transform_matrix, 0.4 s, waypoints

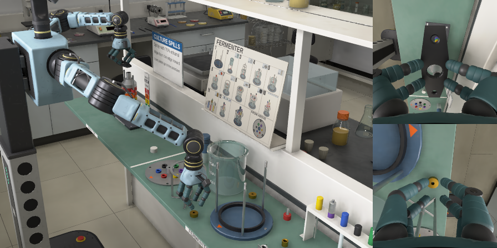R 312 -679 66, 0 0 -100, -100 1 0, 18, tips 18 -17 131, 19 17 131, -19 17 131, -19 -17 131. L 475 241 284, 1 1 -100, 100 8 1, 31, tips 18 23 109, 19 -24 110, -19 -24 110, -19 23 110. Base. Camera -375 -1780 925, 47 78 -41, 86 -52 0
right matrix: -0.009 -1.000 0.000 0.312 -1.000 0.009 -0.004 -0.679 0.004 0.000 -1.000 0.066; gripper: 0.018; thumb: 0.018 -0.017 0.131; index: 0.019 0.017 0.131; middle: -0.019 0.017 0.131; ring: -0.019 -0.017 0.131
left matrix: -0.077 0.997 0.008 0.475 0.997 0.077 0.007 0.241 0.006 0.008 -1.000 0.284; gripper: 0.031; thumb: 0.018 0.023 0.109; index: 0.019 -0.024 0.110; middle: -0.019 -0.024 0.110; ring: -0.019 0.023 0.110
base: 0.000 0.000 0.000

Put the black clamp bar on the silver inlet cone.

right matrix: -0.009 -1.000 -0.001 0.311 -1.000 0.009 -0.004 -0.679 0.004 0.001 -1.000 0.066
left matrix: 0.012 1.000 -0.001 0.462 1.000 -0.012 0.004 0.200 0.004 -0.001 -1.000 0.274; gripper: 0.016; thumb: 0.018 0.015 0.105; index: 0.019 -0.014 0.105; middle: -0.019 -0.014 0.105; ring: -0.019 0.013 0.104
base: 0.000 0.001 0.000
